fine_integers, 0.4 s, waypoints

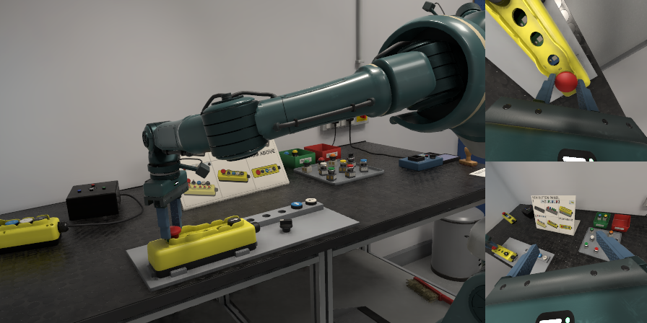R 428 -273 435, 82 35 -44, 39 -92 -1, 110. L 487 481 102, 0 0 -100, -54 84 0, 41. Base. Camera -307 857 459, 78 -58 -24, -60 -79 -7
42821,-27346,43451,-24510,-4916,-15193,11000,48717,48104,10250,-8853,30106,-22,4050,0,0,0

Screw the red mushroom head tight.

42798,-27350,43457,-24510,-4916,-15196,11000,48641,48163,10247,-8529,30210,-17,5007,-12,2,3
